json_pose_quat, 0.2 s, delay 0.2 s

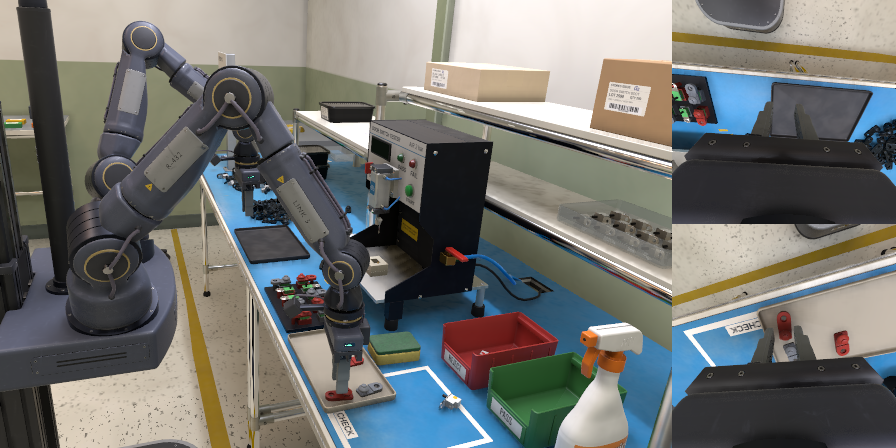R 435 -371 42, 0 0 -100, 16 99 0, 28. L 389 271 153, 0 0 -100, -2 100 0, 30. Base. Camera 140 -1120 622, 32 88 -34, 94 -33 5
{"right": {"position": [0.435, -0.371, 0.042], "rotation": [0.000, 0.079, 0.997, 0.000], "gripper": 0.028}, "left": {"position": [0.389, 0.271, 0.153], "rotation": [0.002, -0.009, 1.000, 0.001], "gripper": 0.030}, "base": [0.000, 0.000, 0.000]}

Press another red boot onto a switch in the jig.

{"right": {"position": [0.436, -0.371, 0.020]}, "left": {"position": [0.389, 0.270, 0.153]}}
